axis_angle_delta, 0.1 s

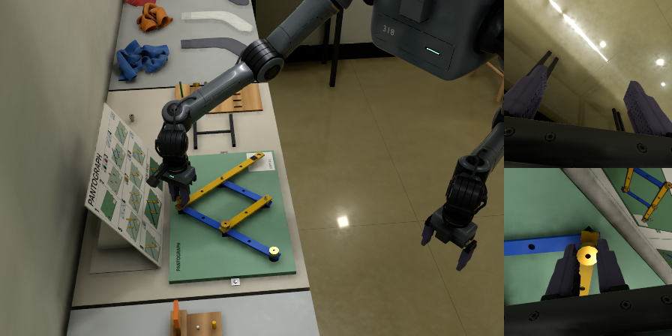R 603 -327 71, 0 0 -100, 36 -93 0, 24. L 242 308 128, 0 0 -100, 0 100 0, 94. Base. Camera 1176 670 1220, -48 -56 -67, -76 65 0

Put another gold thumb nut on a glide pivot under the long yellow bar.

right position: 0.0 -0.1 -0.8; rotation: -0.05 -0.99 0.13 0.1; gripper: 0.0
left position: 0.0 0.0 0.0
base: 0.0 0.0 0.0
